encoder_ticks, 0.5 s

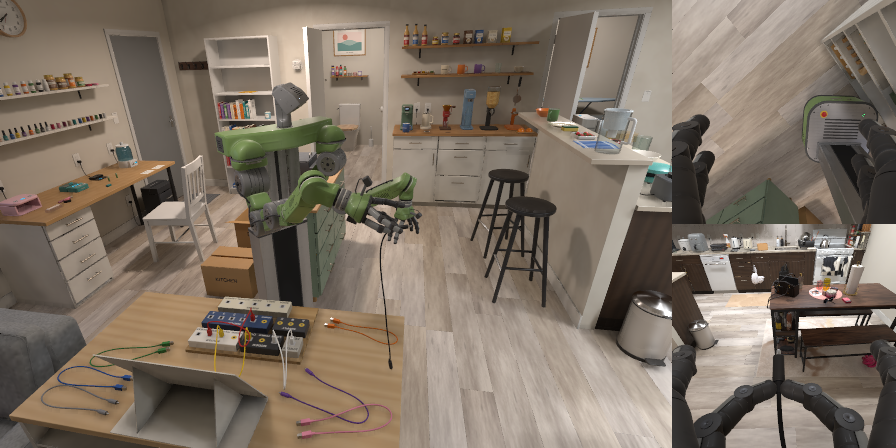R joints 5 33 74 23 70 -89 82, 757 -92 1340, 71 60 -37, 65 -76 0, 126, tips 18 -84 142, 18 82 143, -18 4 140, -18 -15 140. L joints 34 -40 96 62 75 -165 131, 363 385 990, 0 0 -100, 0 -100 0, 126, tips 18 74 147, 18 -74 147, -18 -74 147, -18 74 147. Torso joints 736. Base. Camera 1383 -782 1775, -72 55 -43, 62 78 -4
2107,2427,2888,2310,2839,1031,2981,126,18,-84,142,18,82,143,-18,4,140,-18,-15,140,2433,1593,3140,2757,2904,171,3543,126,18,74,147,18,-74,147,-18,-74,147,-18,74,147,736,0,0,2048

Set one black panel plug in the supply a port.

2110,2367,2902,2337,2839,1048,2958,126,18,-84,142,18,82,142,-18,-8,133,-18,-4,136,2433,1593,3140,2757,2904,171,3543,126,18,74,147,18,-74,147,-18,-74,147,-18,74,147,736,0,0,2048
